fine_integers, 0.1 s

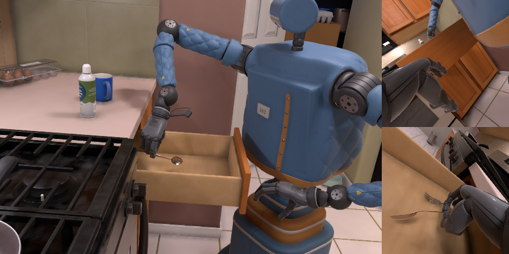R 533 -179 62, 12 -5 -99, 78 62 6, 0, tips 17 37 106, 24 50 109, 6 44 65, -13 41 57. L 267 144 -27, 26 -48 -84, -41 73 -54, 82, tips 17 3 123, 28 -95 125, 6 -96 125, -17 -96 121. Camera 1097 840 627, -54 -76 -36, -83 55 7
53268,-17929,6159,13174,27149,139,0,1742,3684,10567,2422,5038,10887,560,4406,6477,-1339,4116,5722,26701,14416,-2695,-7193,27947,-8265,8192,1699,260,12345,2801,-9537,12483,560,-9626,12462,-1697,-9564,12073

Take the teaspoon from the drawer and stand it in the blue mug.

52977,-17705,6757,13192,27185,101,23,1742,4022,10575,2323,4350,10439,560,4507,6432,-1336,4198,5761,26706,14422,-2763,-7201,27950,-8262,8174,1710,269,12342,2760,-9520,12457,560,-9616,12463,-1712,-9539,12102
